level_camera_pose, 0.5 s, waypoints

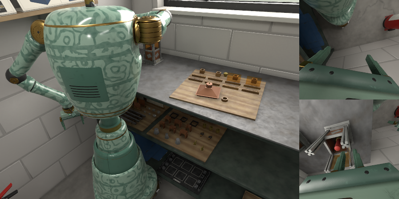R -224 460 1339, -16 98 13, -61 0 -79, 24. L -560 851 1049, -1 100 1, -91 0 -42, 110. Base. Camera 1497, -3 54 84, 100 6 0
R444615585484598513439500421024 L360713512499600501409500458110 B500500500

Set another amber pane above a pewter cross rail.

R446607584484598513439500421024
